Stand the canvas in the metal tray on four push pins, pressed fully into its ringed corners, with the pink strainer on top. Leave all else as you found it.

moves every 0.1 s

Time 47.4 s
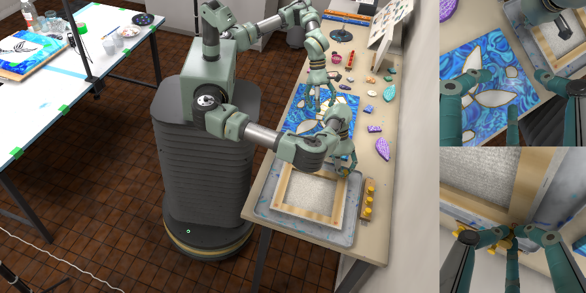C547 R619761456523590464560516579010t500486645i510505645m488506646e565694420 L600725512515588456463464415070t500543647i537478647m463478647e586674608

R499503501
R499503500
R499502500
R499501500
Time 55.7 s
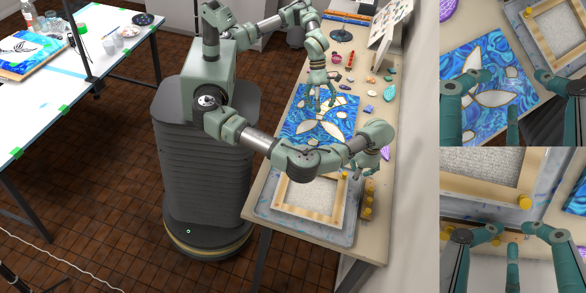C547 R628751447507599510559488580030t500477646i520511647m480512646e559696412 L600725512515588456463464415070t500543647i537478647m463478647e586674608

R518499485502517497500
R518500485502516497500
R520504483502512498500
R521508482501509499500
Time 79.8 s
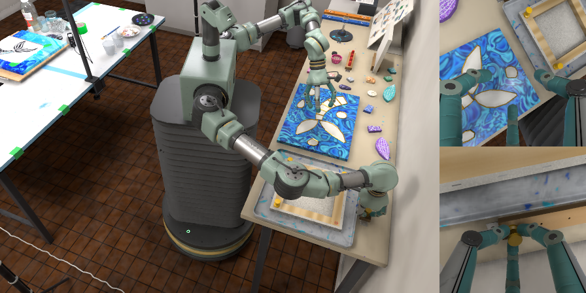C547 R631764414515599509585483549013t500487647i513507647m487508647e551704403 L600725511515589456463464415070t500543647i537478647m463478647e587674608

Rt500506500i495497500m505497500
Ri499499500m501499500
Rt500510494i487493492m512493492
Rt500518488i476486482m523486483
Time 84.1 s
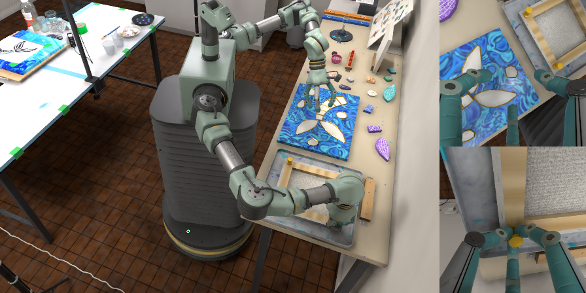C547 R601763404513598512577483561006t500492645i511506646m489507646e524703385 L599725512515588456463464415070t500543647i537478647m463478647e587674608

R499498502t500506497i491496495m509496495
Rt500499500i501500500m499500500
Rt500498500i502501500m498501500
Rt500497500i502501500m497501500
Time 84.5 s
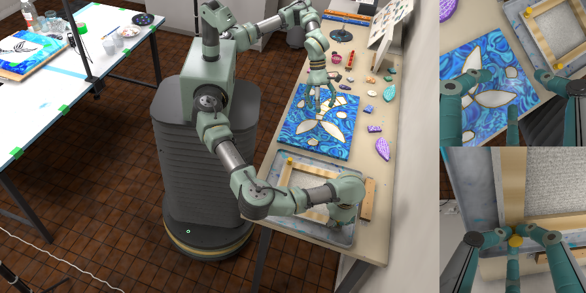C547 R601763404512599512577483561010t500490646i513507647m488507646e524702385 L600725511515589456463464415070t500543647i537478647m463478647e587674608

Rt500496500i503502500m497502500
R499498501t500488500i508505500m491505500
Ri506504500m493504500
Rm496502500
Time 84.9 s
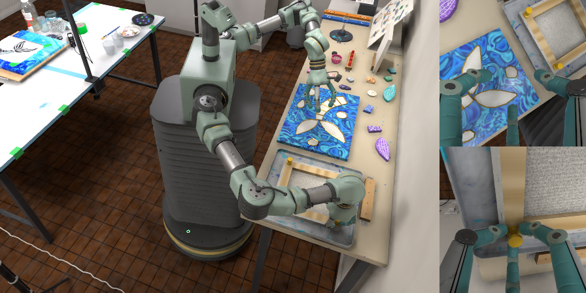C547 R601763404512599512577483561026t500480646i518510646m481511646e524702385 L600725511515589456463464415070t500543647i537478647m463478647e587674608

Rt500496501
R499495501t500493501i504503500m496502500
R499481500t500486501i509505500m491505501
R498464498t500488500
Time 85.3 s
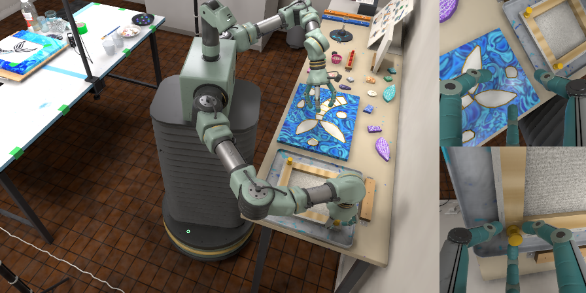C547 R601762404512599512577483561037t500472647i522513646m477513646e524701385 L600725511515589456463464415070t500543647i537478647m463478647e587674608

R495450491t500495500
R492444484 L499500498501500500500
R489441483501498499500i501501500 L498508483505500502500
R487440489503496498500t500501500 L498517465510500504500
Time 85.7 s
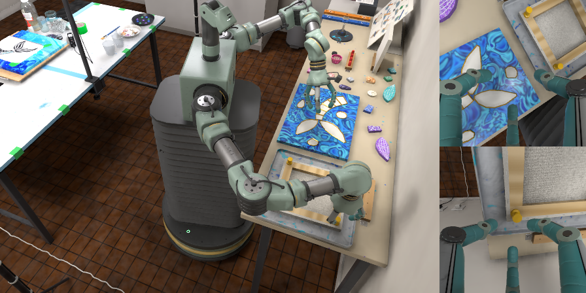C547 R599746400512599512577483561050t500466647i528516647m472516647e521694384 L600726511515589457463465414070t500543647i537478647m463478647e587674605

R487443499504493497500 L498524452513500506500
R486447509506491496500 L498526447515500507500
R486448519507489494500 L498527446515501507500
R485447527509487493500 L498526447515501506500
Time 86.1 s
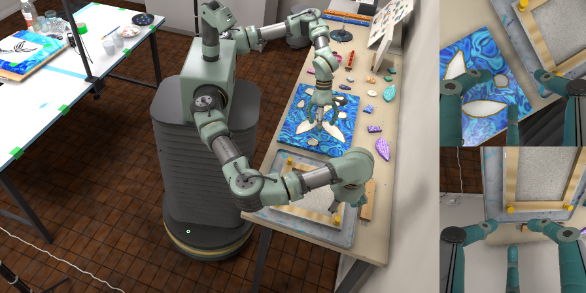C547 R595725400515597520570475567050t500467647i528516647m471516647e517687383 L599735493507596473465477409070t500543647i537478647m463478647e592673579

R484446531509486493500 L498527448514501506500
R484446532510485493500 L497527449514500505500
R484446532510485492500 L496529453511500504500
R485446532510485492500 L495530460509500503500
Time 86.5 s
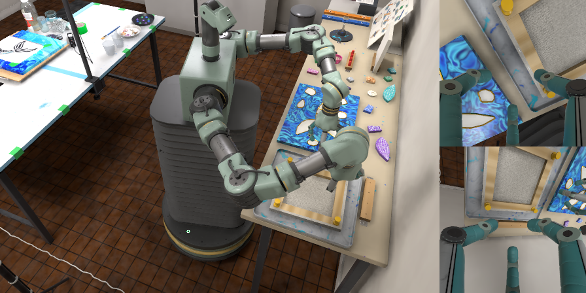C547 R590707411519592534555461574050t500467647i528516647m471516647e515683383 L598745475500600490465491407070t500543647i537478647m463478647e589677551

R485446532510486492500 L494532469
R485446533510486493500 L493531477
R485446533510485493500 L494522486
R485449531509486493500
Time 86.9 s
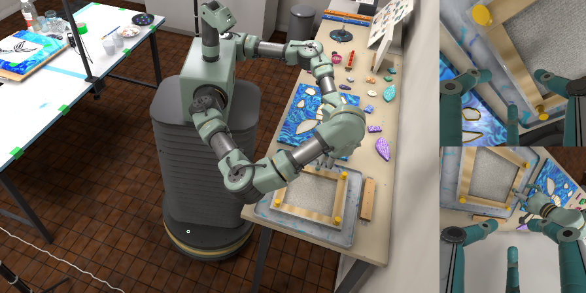C547 R585691421521587546540450577050t500467647i528516647m471516647e516678384 L597755466498600495465494406070t500543647i537478647m463478647e586684538

R489464522506490495500
hold
hold
hold
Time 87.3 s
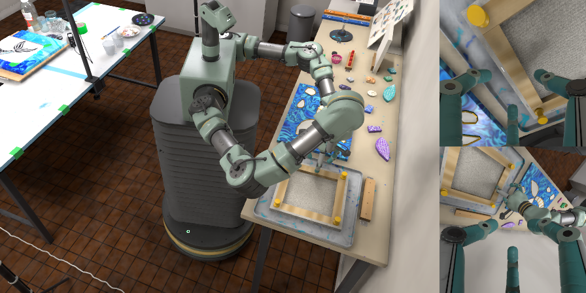C547 R582680427520582553529443577050t500467647i528516647m471516647e517675385 L596757465498600494466494406070t500543647i537478647m463478647e586685537

hold
hold
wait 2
R499499503 L499498503
hold
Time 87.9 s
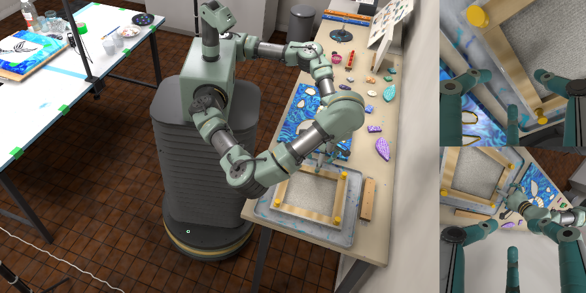C547 R582680427520582554529443577050t500467647i528516647m471516647e517676385 L596757465498600494465494406070t500543647i537478647m463478647e586685538

hold
hold
hold
L499514501
L499528501
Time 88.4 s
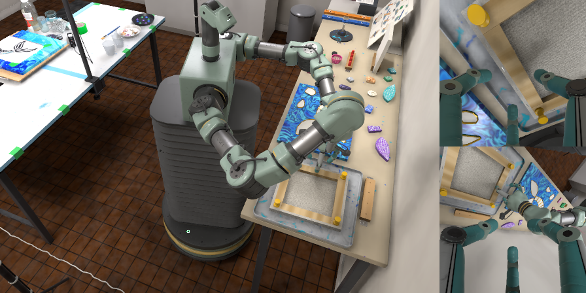C547 R582680428520582554529443577050t500467647i528516647m471516647e517676385 L596758466498600494465494406070t500543647i537478647m463478647e586685538

L499533501
L499525501
L499513501
hold
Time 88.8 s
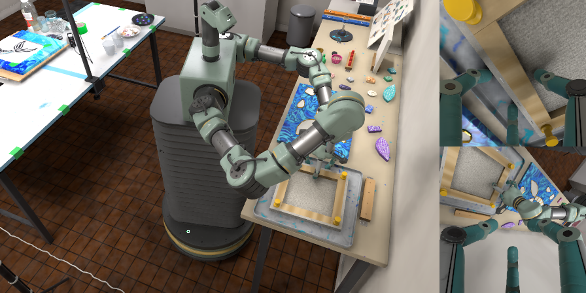C547 R583680428520582554529443577050t500467647i528516647m471516647e517676385 L596767465498600494466494406070t500543647i537478647m463478647e586692537

L499500502
Lt500496500i496502500m504502500
Lt500488500i490506500m510506500
Lt500488500i490506500m510506500
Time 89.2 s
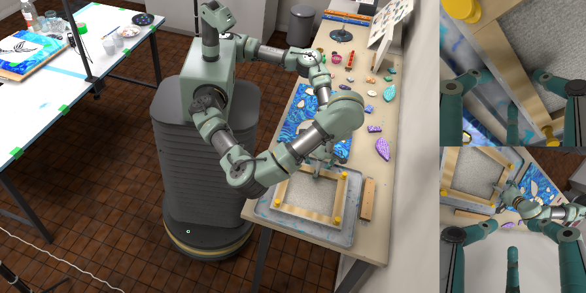C547 R582680428520582554529443577050t500467647i528516647m471516647e517676385 L596768466498600494465494406063t500539647i534480647m466480647e586692537

Lt500487500i489506500m510506500
Lt500500499i489506500m510506500
Lt500494498i495504498m505504498
L499500501t500484493i485511492m516511492
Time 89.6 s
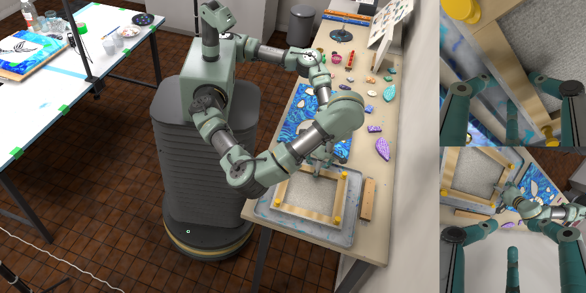C547 R582680428520582554529443577050t500467647i528516647m471516647e517676385 L596768466498600494466494406046t500534647i524484647m475484647e586692537

Lt500472489i478516486m523516486
Lt500470487i477517485m524518485
Lt500469487i482519488m518519488
Li490519492m509519492
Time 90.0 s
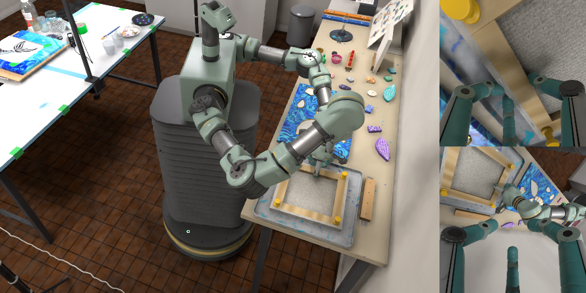C547 R582680428520582554529443577050t500467647i528516647m471516647e517676385 L596768466498600494465494406030t500532646i511486641m489485641e586692537

Lt500471488i494520493m506520493
Li495521493m505521493
hold
Lt500470487i497521493m503521493
hold
Li498522494m502522494
L499499500t500469486i499522494m501522494
Li500522494m500522494
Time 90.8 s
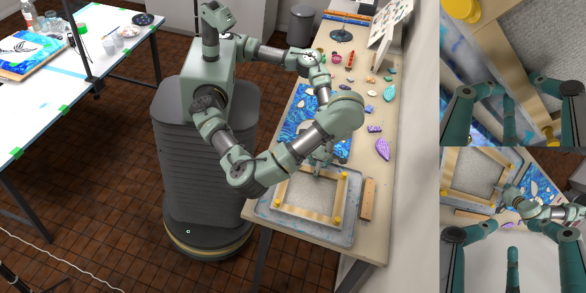C547 R582680428520582554529443577050t500467647i528516647m471516647e517676385 L596768465498600494465494406029t500533647i511487642m489487642e586692537

Li501523494m499523494
Li502523494m498523494
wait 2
L499486501499500501500
L499473502497500501500
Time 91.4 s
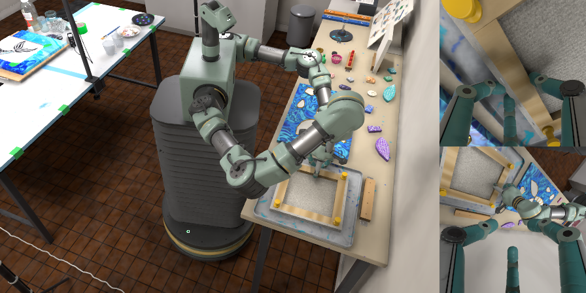C547 R582680428520582554529443577050t500467647i528516647m471516647e517676385 L596768465498600494465494406029t500534647i511487642m489487642e586692537

L499465503492500503500
R498498502 L499468504486500505500t500468487i485514489m515514489
L500474505483500506500
L501480505482500506500
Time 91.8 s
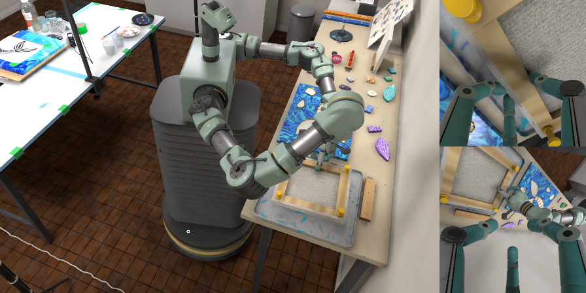C547 R582680428520582554529443577050t500467647i528516647m471516647e517676385 L596757466494598482466481408027t500534647i508486641m492486641e589688546

L500484504482500507500
L500486504481500507500
L500487504480500508500
L500487505479500508500
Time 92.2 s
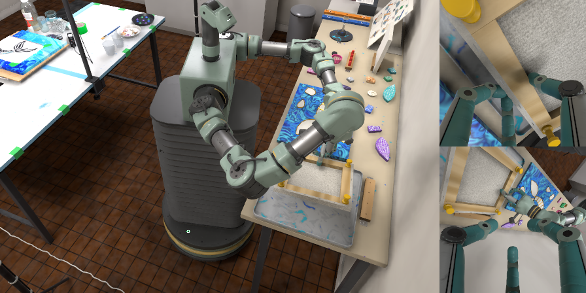C547 R582680428520582554529443577050t500467647i528516647m471516647e517676385 L596752466486592462468460414026t500533647i506486640m494486640e593693558

L500487505478500509500
L501487505477500508500
L501487505477500508500
L500487505477500508500
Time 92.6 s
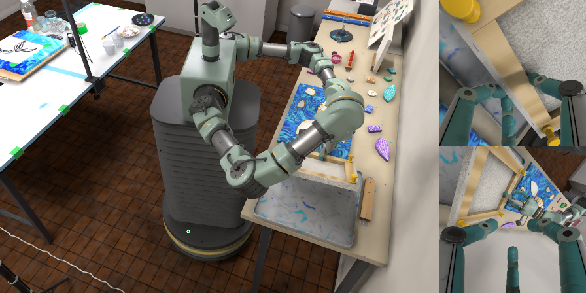C547 R582680428520582554529443577050t500467647i528516647m471516647e517676385 L597748467478577441473437427027t500533647i506486640m494486640e595704571

L500487504477500509500
L500488504477500509500
L500488504478500508500
L500488504479500508500
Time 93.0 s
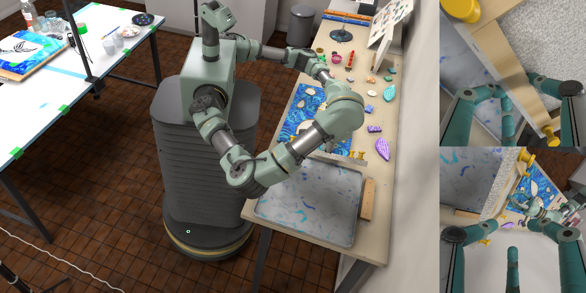C547 R582680428520582554529443577050t500467647i528516647m471516647e517676385 L597744467471557423480418446027t500533647i506485640m494485640e593717580

L500491503485500506500
L500495503491500503500
hold
hold
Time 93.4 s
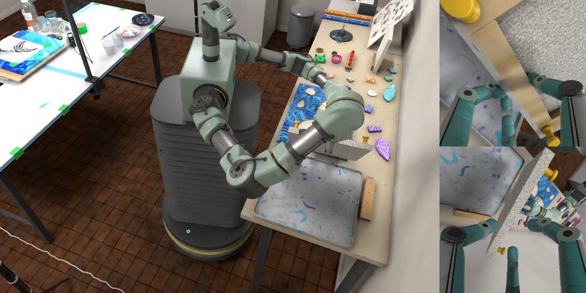C547 R582680428520582554529443577050t500467647i528516647m471516647e517676385 L597742468469545416484411458027t500532647i506485640m494485640e591724583

L498498501
hold
hold
R502510511500498499500e503503500
R505523520499497499500
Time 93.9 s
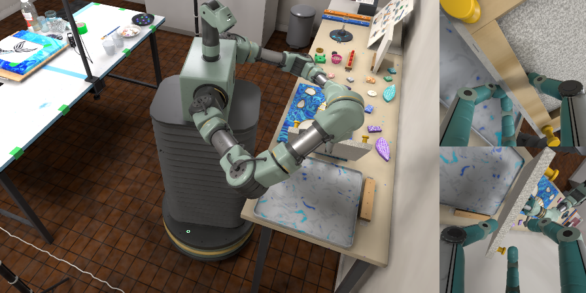C547 R583681428520582554528443577050t500467647i528516647m471516647e517676385 L597742467469545416484411458027t500532647i506485640m494485640e591724583

R508532526
R507532526
R506526521
R503519515
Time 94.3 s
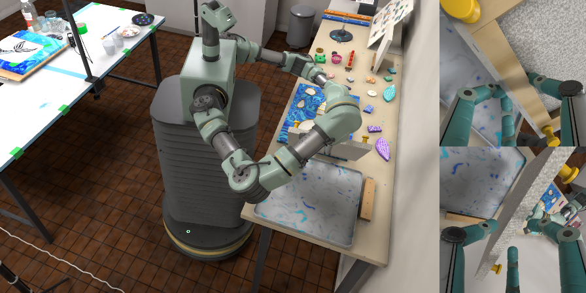C547 R585691435519582553526443578050t500467647i528516647m471516647e518681384 L597742467469545416484411458027t500532647i506485640m494485640e591724583

R501510509
hold
hold
Rt500504500i496498500m504498500
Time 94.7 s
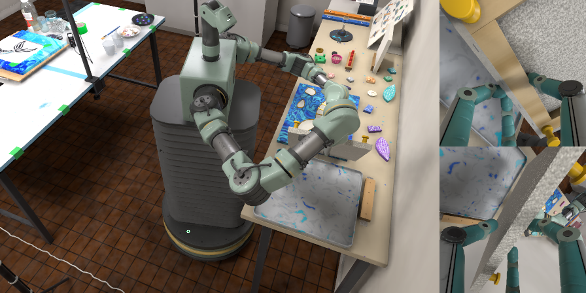C547 R586695438519582554526443578050t500467647i528516647m471516647e519682384 L597742467469545416484411458027t500532647i506485640m494485640e591724583

Rt500512500i490494500m511494500
Rt500512500i490494500m511494500
Rt500512500i490494500m511493500
Rt500512500i489494500m511494499
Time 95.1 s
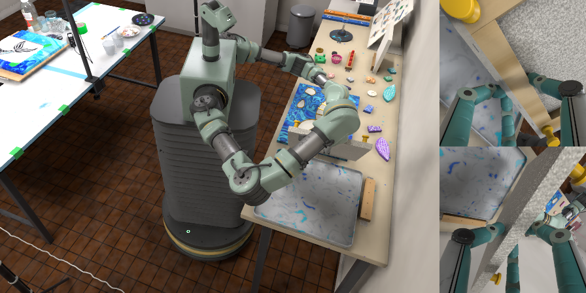C547 R586695438519582554526443578030t500478647i520512647m480512647e519682384 L597742467469545416484411458027t500532647i506485640m494485640e591724583

Rt500504498i494497497m507496496
Rt500513492i484490490m516489489
Rt500522485i477483480m524483480
Rt500525485i479484483m521483483
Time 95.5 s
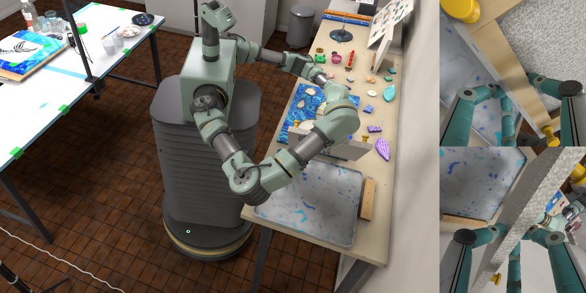C547 R586695438519582554526443578012t500480646i507509642m493509642e519682384 L597742467469545416484411458027t500532647i506485640m494485640e591724583

Rt500527484i486484488m515483487
Rt500527485m513483489
Rt500526486i488483489m512482489
Ri488482489
hold
Rt500527485i489482489m511481489
hold
Rt500527484i491482489m510481489
hold
Rt500528484i491481490m508480489
hold
Ri493481491m507480490
hold
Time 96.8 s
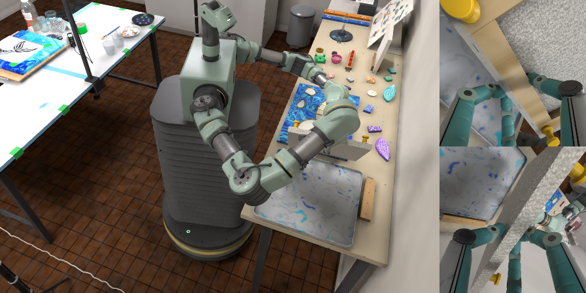C547 R586695438519582554526443578010t500480646i506507642m494507643e519682384 L597742467469545416484411458027t500532647i506485640m494485640e591724583

hold
Rt500529483i494481491m505480491 Lt500474489i491511492m509511492
Lt500486495i503504500m497504500
R499497501i496480491m504479491 Lt500501499i518495505m482495505
Lt500507500i525491506m475491506
Lt500508500i527491506m473491506
Lt500507500i520498503m480498503
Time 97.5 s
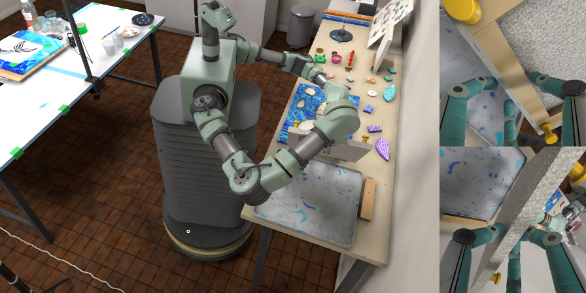C547 R586695438519582554526443578010t500479646i507507642m494507643e519682384 L597742467469545416484411458049t500536646i523480645m477480645e591724583

R499498501 Lt500503500i508502501m492502501
Lt500499500m499504500
Rt500530482i496480492m504480492 L502494510t500499500i498502500
L508485527t500499500
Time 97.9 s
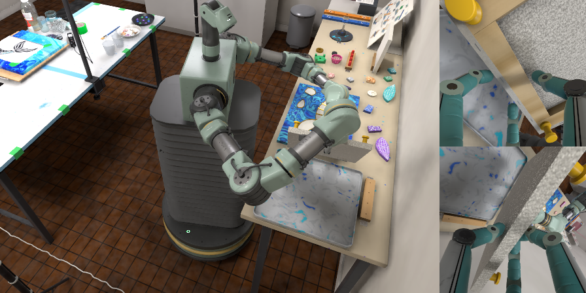C547 R586695438519583553526444578010t500479646i507507643m494507643e519682384 L597742468469545416484410458064t500540647i535480647m465480647e590724583

L514476542
L517470551
L518469553500499500500t500492500i493504500m508504500
L517469554501496501500t500488500i489506500m511506500
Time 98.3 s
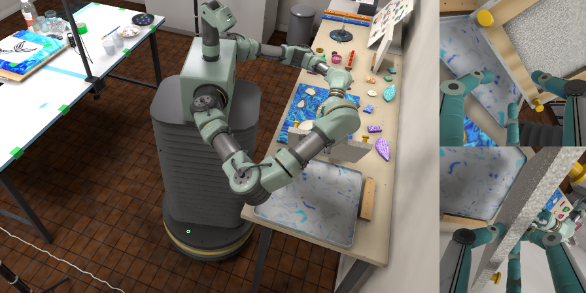C547 R586695438519583553526444578010t500479646i507507643m494507643e519682384 L603733483470545416484411458060t500538647i533481647m467481647e590719595

R498498501499495496500 L516476555502492503500t500488500i489506500m511506500
R498498501497485490500 L514484554503487504500t500497500i498501499m502501499
R498498501494473482500t500531481i497480492m503480492 L512493554504484505500t500492498i490506496m510506496
R499498501492462475500 L512498555505481505500t500497500i497502500m503502500
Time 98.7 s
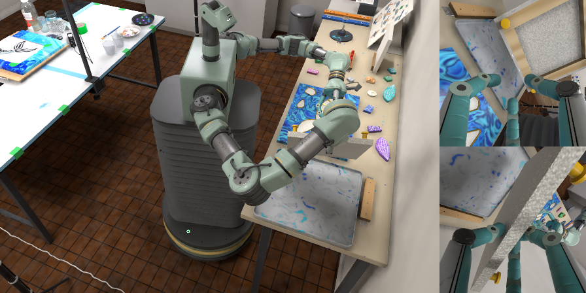C547 R586695438519582553509444583010t500479646i507507643m494507643e519682384 L609727502479546414494412454039t500528646i524486646m476486646e586715612

R499498501490454470500 L512501556505480505500t500494498i492505498m508505498
R499498501488448466500 L512501556505479505500t500486494i483510492m517510492
R499498501487445464500 L512501556505479505500t500498499i498501499m502501499
R499498501487443463500 L512501556505479505500t500493498i492505496m508505496
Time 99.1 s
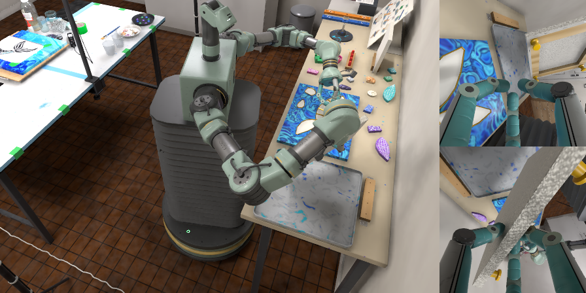C547 R586695438519582553444465575010t500479646i507507643m494507643e519682384 L614728521497551414511415449010t500516642i510494641m490494641e577712629

R499498501487443463500 L512501556505479505500t500507504i510494505m490494505
R499498501488443463500 L512502556505479505500
R499498501488443462500 L512501555505479506500t500506503
R499498501488443462500 L512501555505478506500i504498502
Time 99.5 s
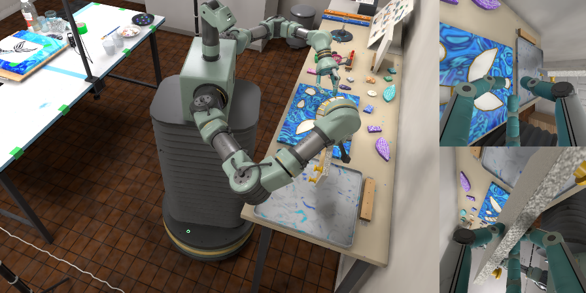C547 R586695438518583553405502530010t500479646i507507643m494507643e519682384 L618729537513556418527418449025t500521646i518490645m482490645e566708642

R498498501487443462500 L512501555506478505500m499499501
R498498500487443462500e499498500 L512501555506479505500
R498498500488445464500 L513501555505479505500
R499498500489448466500 L513501555505479505500
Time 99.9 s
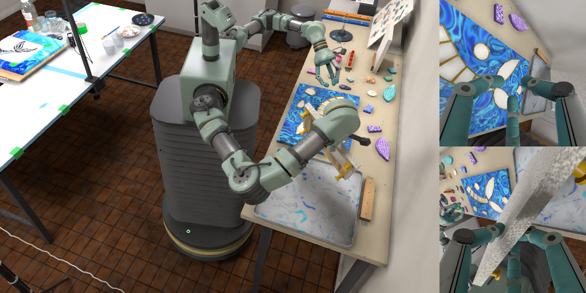C547 R586695438519582553424546455010t500479646i507507643m494507643e518682384 L624730559531563429547424454030t500523647i520489647m480488647e556704651

R499498500490455470500 L513501555505478505500
R499498501492464476500 L513501555506479505500
R497509496498476481500 L513501554506479506500
R493528489507488487500 L512501554505479506500
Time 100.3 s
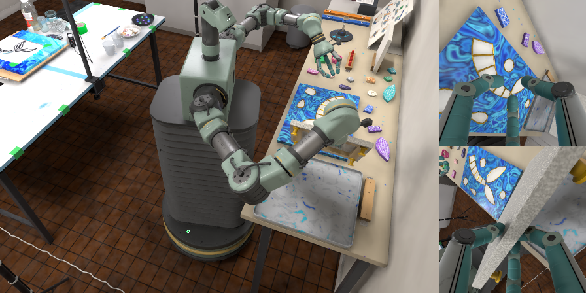C547 R586695438519582554468557424010t500479646i507507643m494507643e518682384 L629731578543569442562431464030t500523647i520489647m480488647e549701656

R490546482515497490500 L512501554505478505500
R488555478519502492500 L512501553505478505500
R487557477520503492500 L513501553506478505500
R487557477521503493500 L513501554506479506500
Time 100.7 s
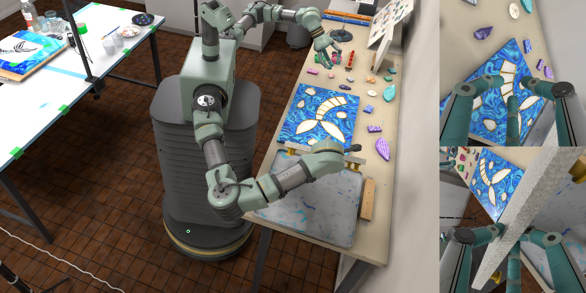C547 R583710433525570567476571434010t500479646i507507643m494507643e502695379 L633732595551574456573436476030t500523647i520489647m480488647e544699658

R488556478519503493500 L514501555506479505500
R489553479515503495500 L514501555505478505500
R490548480510502496500 L514502554505478505500
R490544481506501498500 L514502554505478505500e506495498
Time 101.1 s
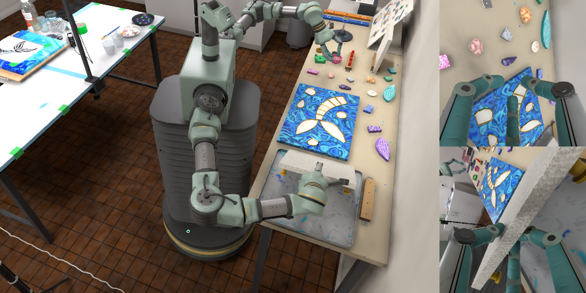C547 R579731425532552579480585451010t500479647i507507643m494507643e490699378 L639733616555581477582443494030t500523647i520489647m480488647e544698659

R491540481 L514503553506479505500e509494496
R491538480 L513507551506479505500
R491537481t500525486i501484496m500484495 L512511548506480505500
R492537484499500500500t500518492i491492493m510491492 L511516543505481505500
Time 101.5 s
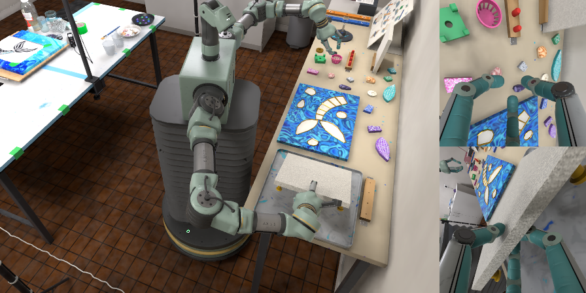C547 R577745418533550581481587454011t500479646i507507644m493507644e489701378 L644735635553585496585448511030t500523647i520489647m480488647e546697657

R493535487498500501500t500515494i494493494m507493493 L510521539505482504500
R494533489497500501500t500512496i496493496m505493495 L509526536504483504500
R495528492t500510497i498492496m503491496 L509530534504484504500
R496522494t500509497 L509530533504484504500
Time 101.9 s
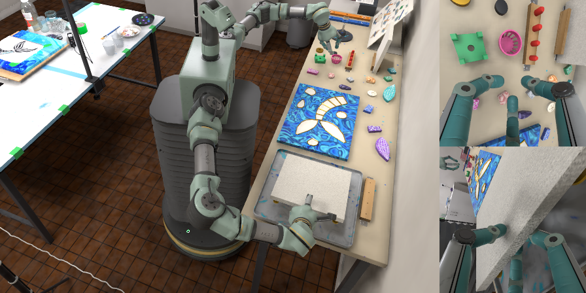C547 R575756414532550580481586454015t500481645i507512644m493512644e490704378 L647743646548587509584451525030t500523647i520489647m480488647e550699655

R497517496499500500500t500509497i498491496m502491496 L507526526504487503500
R498514497500500500500t500509497i498491496 L504515516
R498511499i498491497
hold
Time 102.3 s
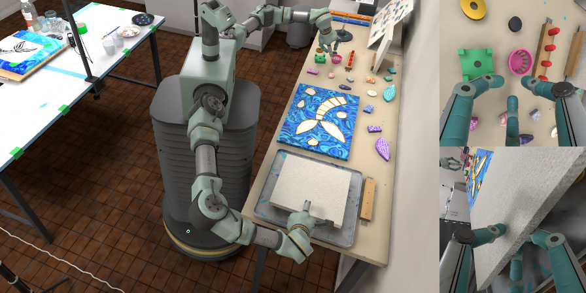C547 R574762412533549581481587454017t500481645i508513644m493513645e491706378 L650751655543588518581453534030t500523647i520489647m480488647e554701653

Rt500510496i496490495m504489495
Rt500506498i501492498m499491498
Rt500505499i502493499m498492499
hold
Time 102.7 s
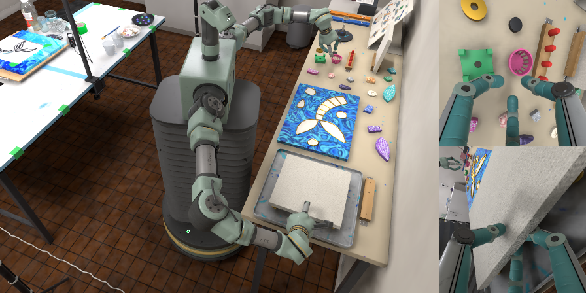C547 R574763412533549581481587455019t500479646i510513645m491513645e491706378 L650751655543588518581453534030t500523647i520489647m480488647e554701653

hold
hold
R500499500499500500500
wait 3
R499500500i499496498m500493498
R499501500t500505499i502497499m497495499
